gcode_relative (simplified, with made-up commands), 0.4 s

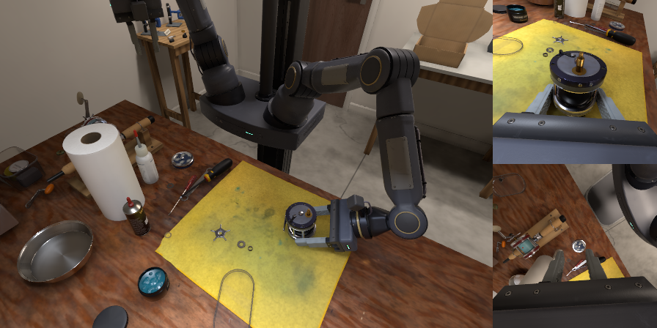R 406 -114 322, 0 0 -100, -86 50 0, 36. L 475 414 24, 28 -83 -47, -93 -36 8, 70. Base. Camera 863 514 594, -60 -41 -69, -56 83 0

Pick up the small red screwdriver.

T1 G91 G1 X0.7 Y-0.3 Z-0.4
T2 G91 G1 X-0.3 Y-0.3 Z0.2 A0.0 B0.3 C-0.2 S95.1
